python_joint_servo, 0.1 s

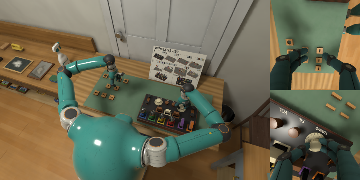R joints 67 73 -59 103 -95 85 -76, 457 -310 96, 1 0 -100, 51 -86 1, 21, tips 0 -20 144, 12 18 146, -12 19 146. L joints 88 65 -62 108 -83 96 -117, 439 195 210, -1 -1 -100, -100 -1 1, 38, tips 0 28 145, 12 -27 147, -12 -27 147. Torso joints 475. Base. Camera -133 -262 1118, 50 27 -82, 36 -93 -8
right.servo_j([1.177, 1.271, -1.034, 1.802, -1.655, 1.479, -1.321])
right.gripper.move(0.021)
right.move_thumb(0.000, -0.020, 0.144)
right.move_index(0.012, 0.018, 0.146)
right.move_middle(-0.012, 0.019, 0.146)
left.servo_j([1.533, 1.130, -1.083, 1.885, -1.451, 1.668, -2.036])
left.gripper.move(0.038)
left.move_thumb(0.000, 0.028, 0.145)
left.move_index(0.012, -0.027, 0.147)
left.move_middle(-0.012, -0.027, 0.147)
torso.move(0.475)
base.move(0.000, 0.000, 0.000)

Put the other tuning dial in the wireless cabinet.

right.servo_j([1.176, 1.267, -1.036, 1.795, -1.655, 1.479, -1.322])
right.gripper.move(0.006)
right.move_thumb(0.000, 0.010, 0.130)
right.move_index(0.012, -0.006, 0.137)
right.move_middle(-0.012, -0.004, 0.137)
left.servo_j([1.537, 1.131, -1.081, 1.886, -1.450, 1.670, -2.035])
